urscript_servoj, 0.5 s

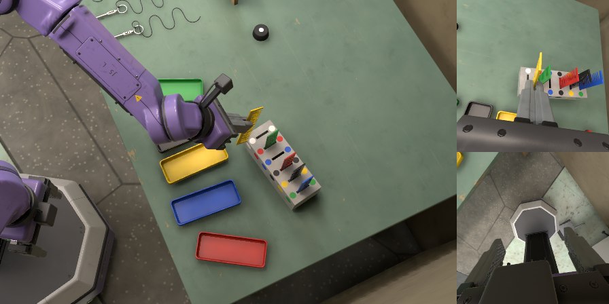R joints 137 28 75 113 100 101 -134, 357 -34 216, 0 0 -100, 0 -100 0, 94. L joints 138 13 29 87 -68 -59 -66, 678 226 161, 60 34 -72, 58 -81 10, 2. Torso joints 653. Camera 694 -160 1098, -4 33 -94, 99 15 1
servoj([2.3917, 0.4844, 1.3108, 1.9645, 1.7479, 1.7630, -2.3456]) # right
rq_move(0) # right
servoj([2.4101, 0.2350, 0.5043, 1.5135, -1.1782, -1.0335, -1.1440]) # left
rq_move(250) # left
set_torso([0.653])

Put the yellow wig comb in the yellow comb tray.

servoj([2.3892, 0.5706, 0.6808, 1.5578, -0.8748, -1.0320, -1.5876]) # left
rq_move(254) # left
